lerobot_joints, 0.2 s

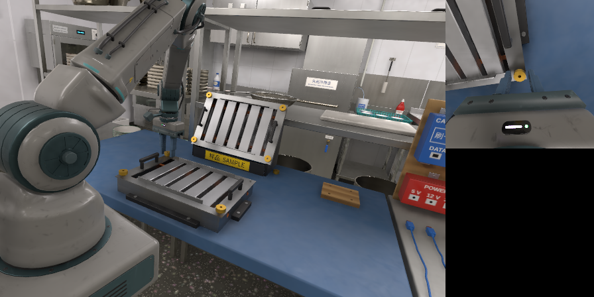R joints -3 45 35 99 -34 47 -130, 531 249 886, 1 0 -100, -7 100 0, 36. Torso joints 530. Base. Camera -78 -400 1221, 79 53 -32, 58 -81 11
{"j1.pos": -3.2, "j2.pos": 45.3, "j3.pos": 34.9, "j4.pos": 98.9, "j5.pos": -34.4, "j6.pos": 46.8, "j7.pos": -129.8, "grip.pos": 33, "t1.pos": 530.1, "forward.pos": 0.0, "left.pos": 0.0, "turn_left.pos": 0.0}

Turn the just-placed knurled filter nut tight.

{"j1.pos": -3.3, "j2.pos": 45.2, "j3.pos": 34.8, "j4.pos": 98.9, "j5.pos": -34.3, "j6.pos": 46.8, "j7.pos": -129.4, "grip.pos": 0, "t1.pos": 530.0, "forward.pos": 0.0, "left.pos": 0.0, "turn_left.pos": 0.0}
